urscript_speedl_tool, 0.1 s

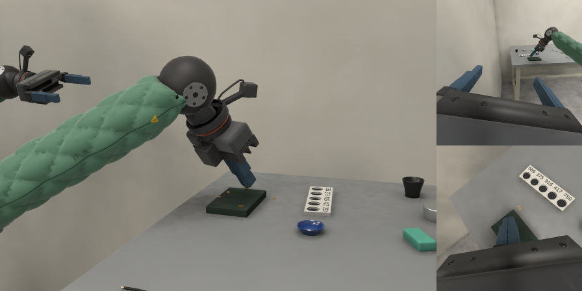R 42 233 813, 44 81 38, 66 0 -75, 0. L -367 105 1204, 91 7 -40, -40 26 -88, 110. Camera 1093, -1 21 98, 100 3 0

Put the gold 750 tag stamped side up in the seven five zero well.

speedl(in_tool([0.032, 0.115, -0.007, -0.26, -0.01, 0.42]), a=5) # right
rq_move(255) # right
speedl(in_tool([0.000, 0.000, 0.000, 0.00, 0.00, 0.00]), a=5) # left
rq_move(0) # left
